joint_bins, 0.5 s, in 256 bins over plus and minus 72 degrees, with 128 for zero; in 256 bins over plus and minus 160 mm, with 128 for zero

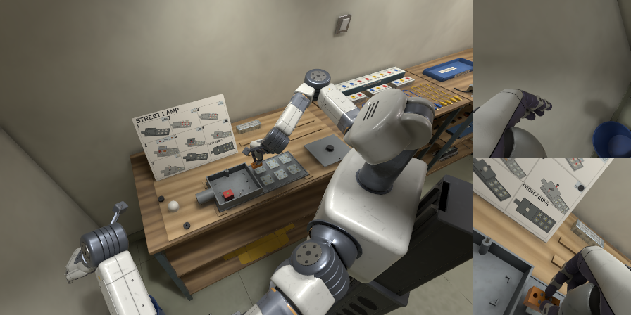R joints 102 33 -102 130 -115 101 -54, 448 -118 125, -1 1 -100, 86 -51 -1, 0, tips 15 37 123, 16 58 124, 7 45 63, -10 43 56, -22 42 51. L joints 52 73 -30 100 54 -90 47, 543 512 202, 0 0 -100, -83 -55 0, 96, tips 15 12 123, 21 -106 124, 4 -106 125, -13 -107 122, -28 -104 102. Torso joints 640. Base. Camera 97 454 854, 43 -54 -72, -80 -60 -4

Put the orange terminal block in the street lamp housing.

120 102 121 115 124 125 141 0 128 128 128 128 128 128 128 128 128 128 128 128 128 128 128 128 128 128 128 128 128 128 255 128 128 128 128 128 128 128 128 128 128 128 128 128 128 128 129 128 128 128
